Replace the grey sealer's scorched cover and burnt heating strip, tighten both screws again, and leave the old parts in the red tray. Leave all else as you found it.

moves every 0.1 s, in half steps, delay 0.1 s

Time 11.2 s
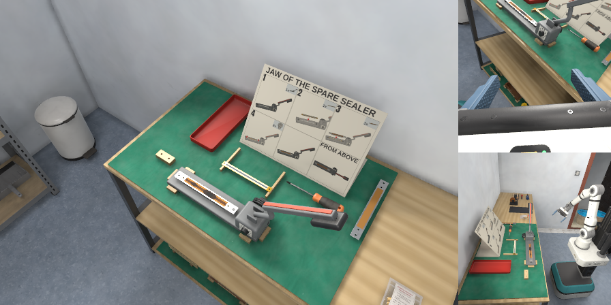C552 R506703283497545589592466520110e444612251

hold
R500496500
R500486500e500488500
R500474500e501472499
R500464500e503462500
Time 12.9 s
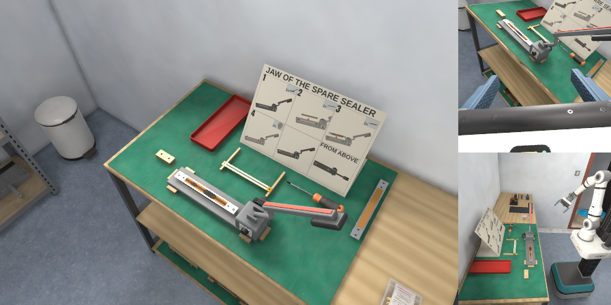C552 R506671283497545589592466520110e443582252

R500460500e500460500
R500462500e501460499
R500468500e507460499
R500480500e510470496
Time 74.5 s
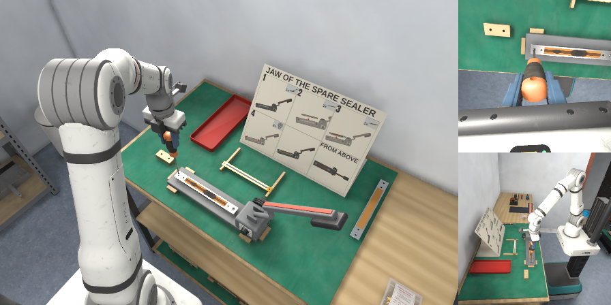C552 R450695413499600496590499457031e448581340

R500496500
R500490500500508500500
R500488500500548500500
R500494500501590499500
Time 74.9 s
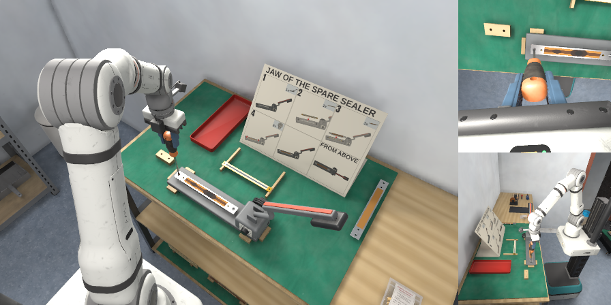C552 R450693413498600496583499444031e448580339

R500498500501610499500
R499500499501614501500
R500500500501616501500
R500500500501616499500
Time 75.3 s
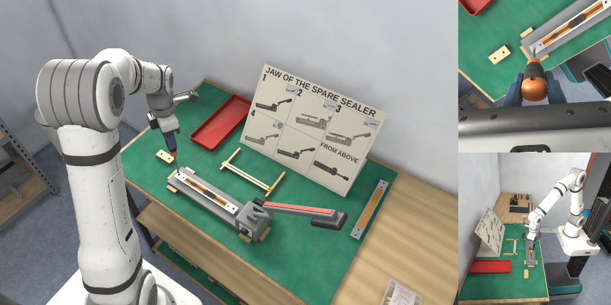C552 R450693413496600499513500401031e449580338

R500500500501614499500
R499498499500614500500
R500498500500616500500
R500498500500616500500
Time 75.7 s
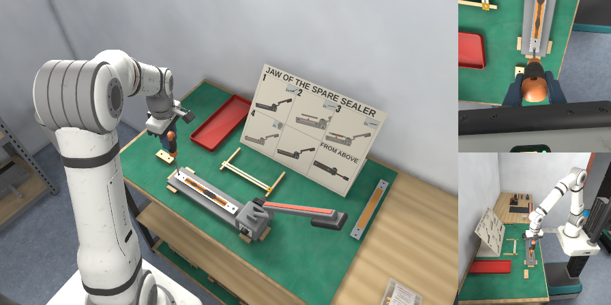C552 R450693413497600502441499419031e449579337

R500500500501616499500
R500500500501616499500
R500500500501614501500
R500498500501614501500
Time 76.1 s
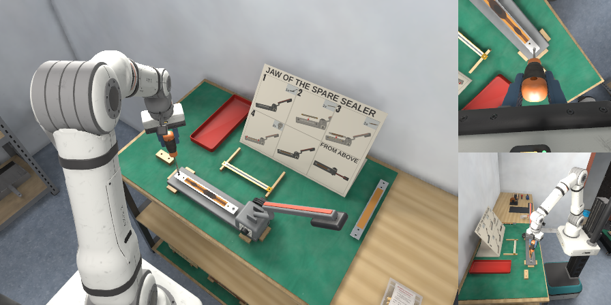C552 R450693413500600503400500493031e448579336

R501498499501616499500
R500500500501616499500
R500500500501616501500
R500500500501616501500
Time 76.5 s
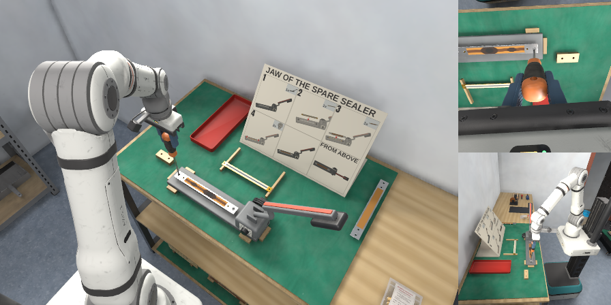C552 R450693413503600503430500572031e447579336

R500498500501616499500
R500498500501614499500
R500498500500614500500
R501500499501608501500
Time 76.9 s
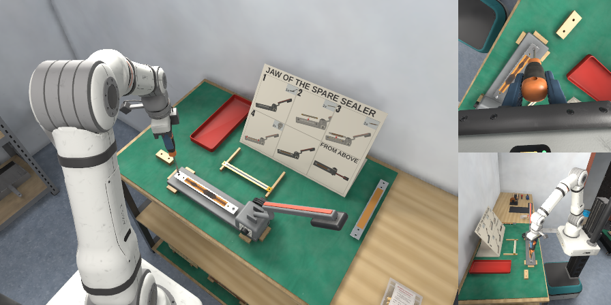C552 R450693413504600500509500600031e447580338

R500508500501568499500
R499516499501516499500
R499512499500456500500
R500506500499408501500
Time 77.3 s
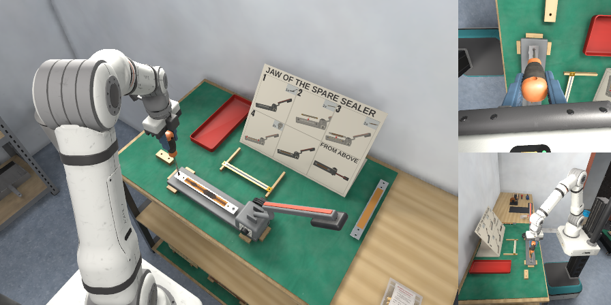C552 R450695413504600499535500594031e447580339

R500506500499388501500
R500506500499384501500
R500506500499382501500
R500506500499382501500
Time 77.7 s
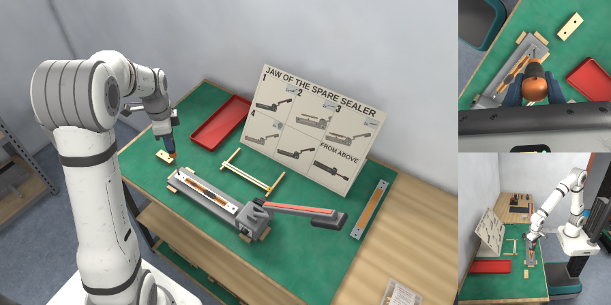C552 R450695413504600502463500593031e447579337

R500506500499382501500
R500506500500382500500
R499506499500384500500
R499506501499384499500
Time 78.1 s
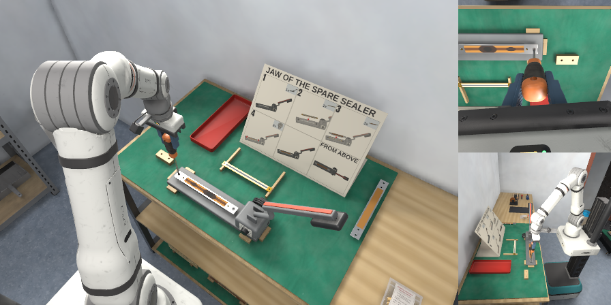C552 R450695413501600504405500531031e448579337

R499506501497382500500
R500506500499382501500
R500506497500382500500
R499506499500382500500
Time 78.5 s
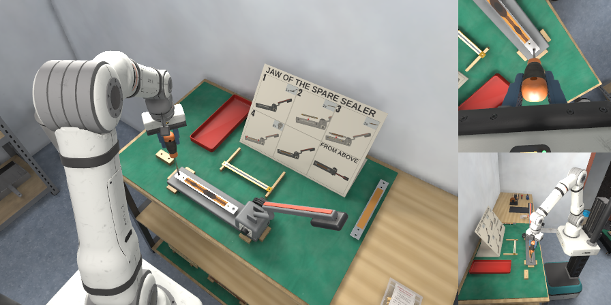C552 R450694413498600503415499448031e449579337

R500506500499382499500
R500506500497384500500
R500506500499384501500
R500506500500382500500
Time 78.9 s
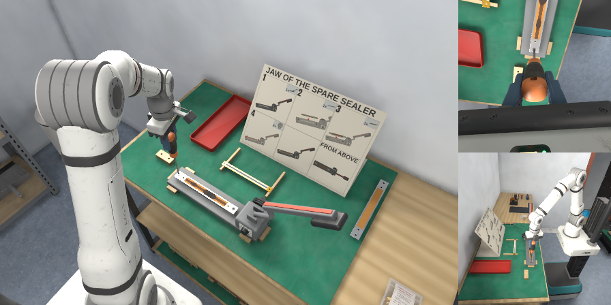C552 R450694413496600499495499400031e449580338

R500506500500382500500
R500506500500382500500
R500506500499382501500
R500506500499390501500
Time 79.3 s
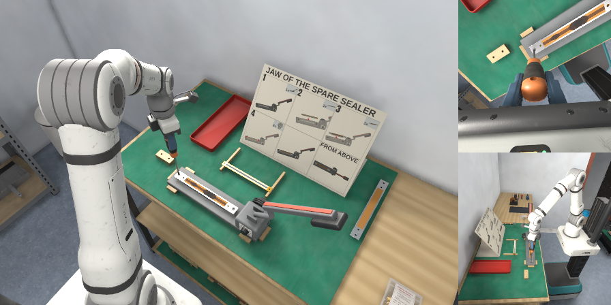C552 R450694413498600497566499425031e448580340

R500506500500430500500
hold
hold
hold
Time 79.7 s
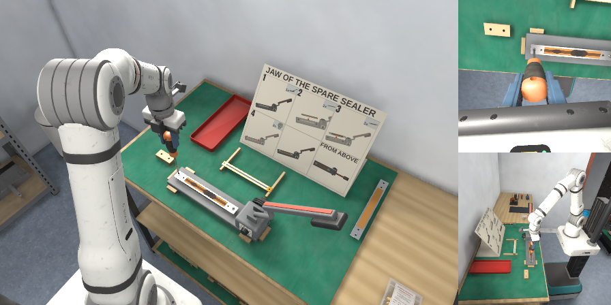C552 R450694413499600496590499457031e448581340

R500496500
R500490500500506500500
R500488500500546500500
R500494500501590501500
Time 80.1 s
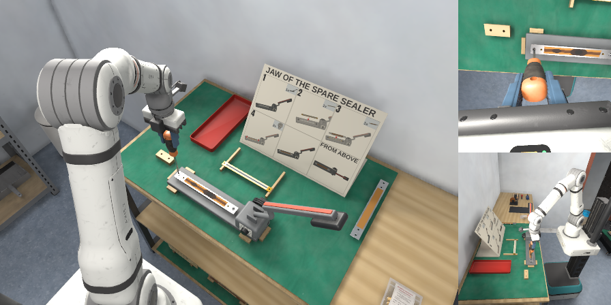C552 R450693413498600496583499445031e448580339

R500500500503612500500
R500500500501616499500
R500498500500616500500
R500498500500614500500
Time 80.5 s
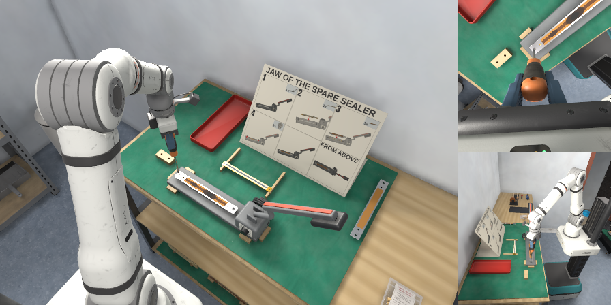C552 R450693413496600500502500400031e449580338

R500500500500614500500
R499500499501616499500
R500498500501616499500
R500498500500614500500
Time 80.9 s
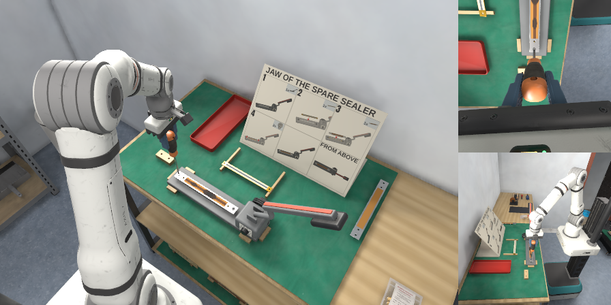C552 R450693413498600502433500426031e448579336

R500500500501614501500
R500500500501616499500
R500498500501616499500
R500500500501616501500
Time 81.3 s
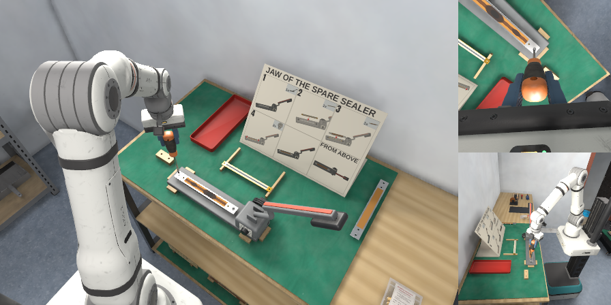C552 R450693413501600504401500514031e448579336

R500500500501616501500
R500500500500616500500
R500498500501614499500
R500498500501614499500
